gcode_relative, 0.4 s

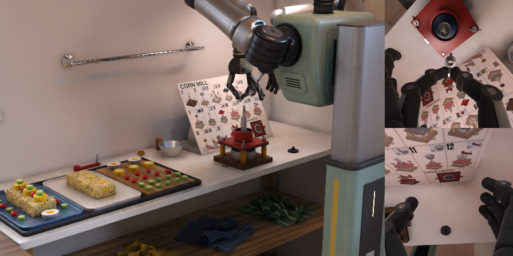R 577 -298 215, 25 0 -97, 0 -100 0, 91, tips 0 -55 145, 23 54 147, 0 54 147, -23 54 147. L 460 -48 246, 0 0 -100, 69 72 0, 0, tips 0 9 144, 23 -78 145, 0 -6 146, -23 -86 142. Base. Camera -1203 1620 748, 73 -63 -26, -65 -76 0

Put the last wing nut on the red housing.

T1 G91 G1 X-0.1 Y-0.3 Z-0.1 A0.0 B0.0 C0.0 S92.0
T2 G91 G1 X24.2 Y-30.6 Z-70.2 A-0.3 B-0.1 C12.5 S0.0
